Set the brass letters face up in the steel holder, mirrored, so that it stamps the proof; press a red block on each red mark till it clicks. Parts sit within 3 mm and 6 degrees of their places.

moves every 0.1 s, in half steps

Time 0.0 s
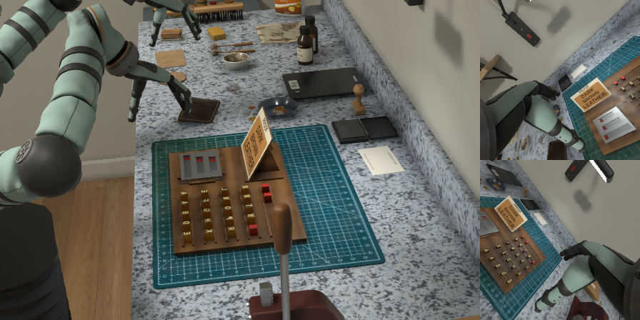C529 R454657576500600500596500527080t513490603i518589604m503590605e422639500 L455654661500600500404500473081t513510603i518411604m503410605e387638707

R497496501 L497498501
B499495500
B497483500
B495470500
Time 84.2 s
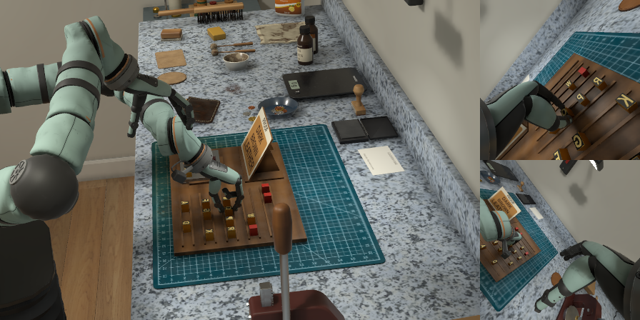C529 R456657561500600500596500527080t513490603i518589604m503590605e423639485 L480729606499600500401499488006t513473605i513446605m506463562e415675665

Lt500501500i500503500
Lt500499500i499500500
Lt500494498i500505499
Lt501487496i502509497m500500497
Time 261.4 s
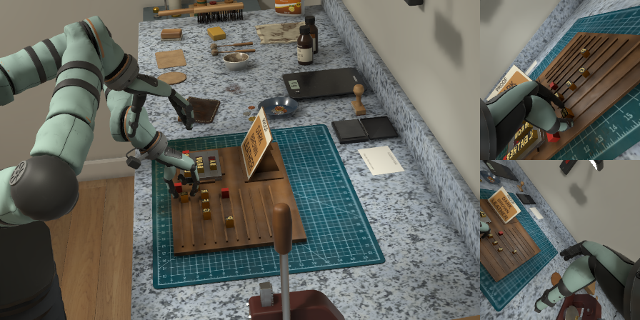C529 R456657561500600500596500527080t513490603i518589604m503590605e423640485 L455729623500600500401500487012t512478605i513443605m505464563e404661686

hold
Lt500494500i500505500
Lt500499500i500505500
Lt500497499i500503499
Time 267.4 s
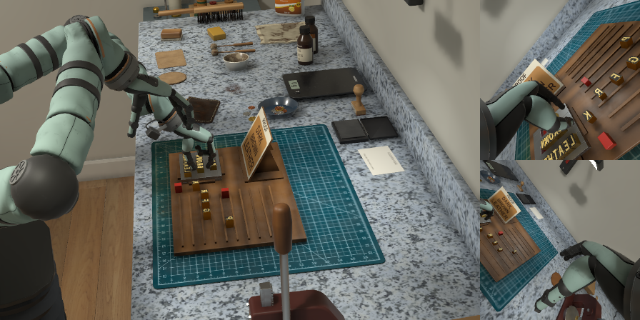C529 R456657561500600500596500527080t513490603i518589604m503590605e423639485 L465723640500600500401500489010t513477605i513445605m505464560e397660695

L508502424500504500500
L508502433m500500502
L504500452
L500500475
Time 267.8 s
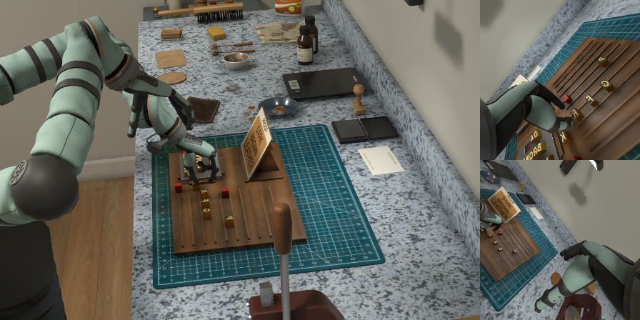C529 R456657561500600500596500527080t513490603i518589604m503590605e423639485 L467724625500600500400500490010t513477605i513445605m506464562e404661685

L498500492
hold
hold
hold
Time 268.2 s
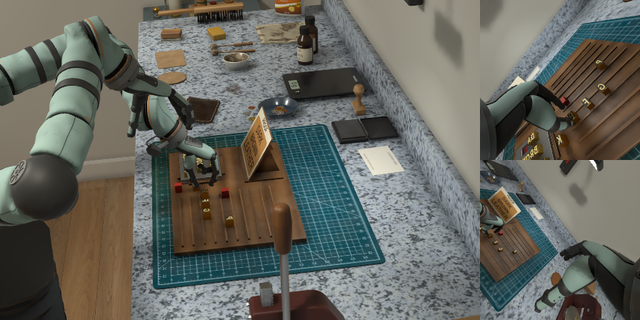C529 R456657561500600500596500527080t513490603i518589604m503590605e423639485 L467724624500600500400500490010t513477605i513445605m506464563e405661684

hold
L497512501500496500500t500502500i500497500
L497526501500494500500
L497522501500496500500i500498500
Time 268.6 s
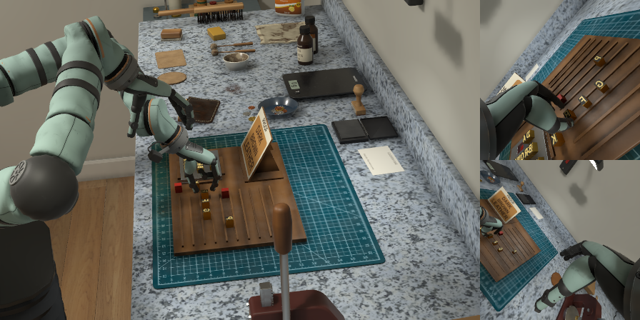C529 R456657561500600500596500527080t513490603i518589604m503590605e423639485 L467728624500600500401500488013t513479605i513443605m506464563e406663684

L497512501
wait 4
L497498501
hold
L496496502
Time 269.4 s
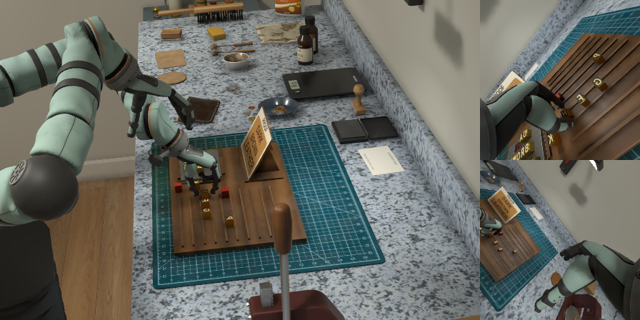C529 R456657561500600500596500527080t513490603i518589604m503590605e423639485 L467729624500600500401500487014t513479605i513442605m506464563e406664683

hold
hold
hold
Lt500493500i500505500
hold
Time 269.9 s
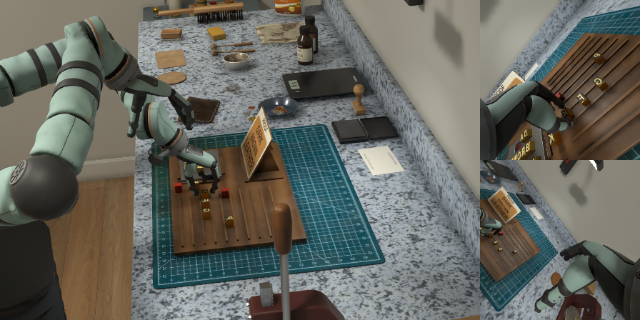C529 R456657561500600500596500527080t513490603i518589604m503590605e423639485 L467729625500600500401500487010t513477605i513444605m506464563e406664684

Li500505500
Lt500494500i500505500
Lt500499500i501505500
Lt500495498i500505498m500500499
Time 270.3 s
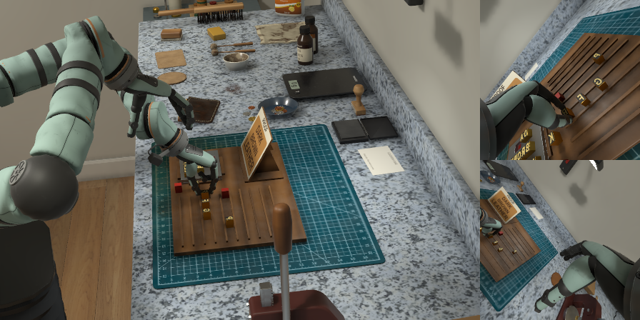C529 R456657561500600500596500527080t513490603i518589604m503590605e423639485 L467729625500600500401500487005t513474605i513448606m506464563e406664684

Lt501490496i502509496m500500498
Lt501484494i502512495m500500497
L497490501t501485495
L497474501t501487496m500500497
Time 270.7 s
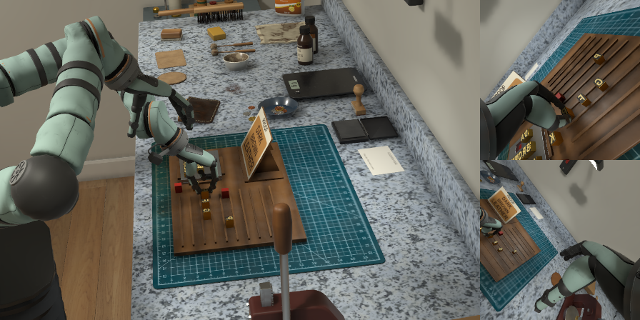C529 R456657561500600500596500527080t513490603i518589604m503590605e423639485 L467728625500600500401500487003t513472604i513448605m506464560e406664684

L499462506m500500497
L499460513500500504500
L502470533500502509500m500500497
L507482561498502512500
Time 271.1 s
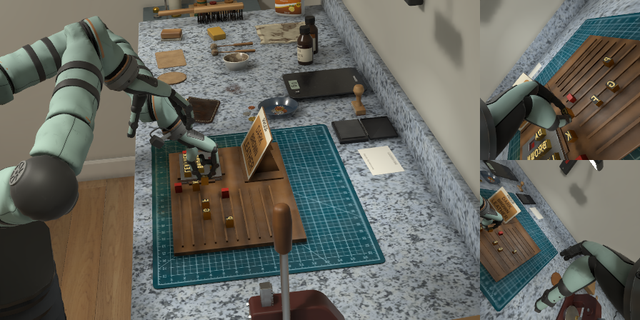C529 R456657561500600500596500527080t513490603i518589604m503590605e423639485 L467721630495600500401495488003t513472604i513449605m506464556e403660686

L508492583498502515500
L507496596498502515500m500500498
L507498596498502515500
L507500589498502515500
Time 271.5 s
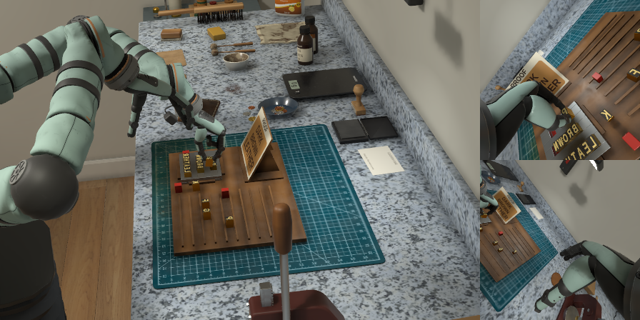C529 R456657561500600500596500527080t513490603i518589604m503590605e423639485 L469721650483599498402483490003t513472604i513448605m506463554e397661695

L505500572498502512500m500499498
L503500548
L501500526502500501500
L500498509
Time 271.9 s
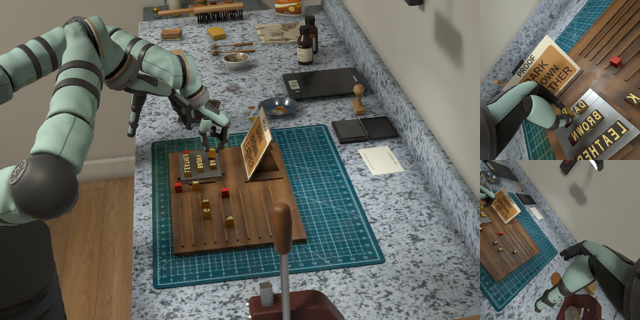C529 R456657561500600500596500527080t513490603i518589604m503590605e423639485 L470722659479598498403479491004t513472604i513448605m506463553e394662698

hold
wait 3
L498496499
hold
hold
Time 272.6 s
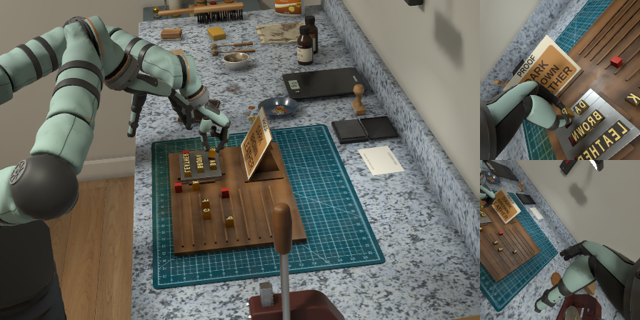C529 R456657561500600500596500527080t513490603i518589604m503590605e423639485 L471722659479598498403479491004t513472604i513448605m506462553e394662698

L495510497501496498500
L494522499502494497500
L496518500
L497510501
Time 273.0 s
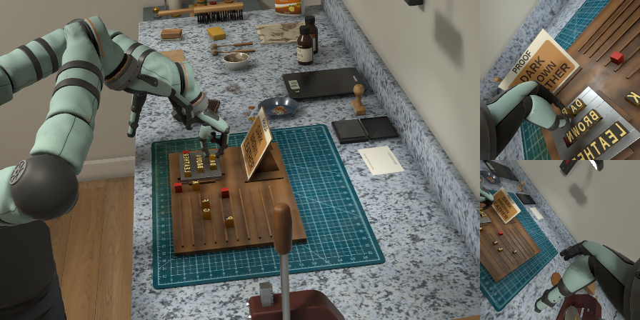C529 R456657561500600500596500527080t513490603i518589604m503590605e423639485 L470726659481598499403481488004t513472604i513448605m506462553e394664698

L501504498501500498500t503487496
L504500498
L498500499501500489500
L492502498503500479500
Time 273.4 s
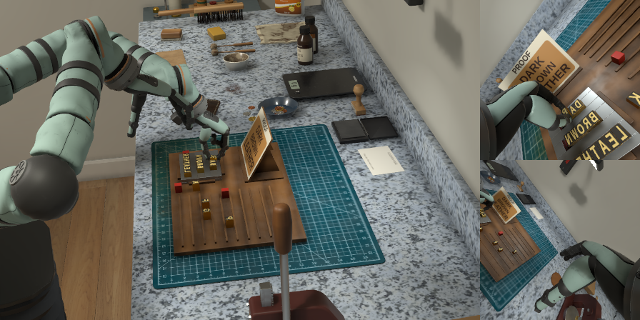C529 R456657561500600500596500527080t513490603i518589604m503590605e423639485 L471726659486599500402486488004t514472604i513449605m506463553e394665698

L489506496504500472500
L488508498501500473500e481508517
L492504498500500484500
hold
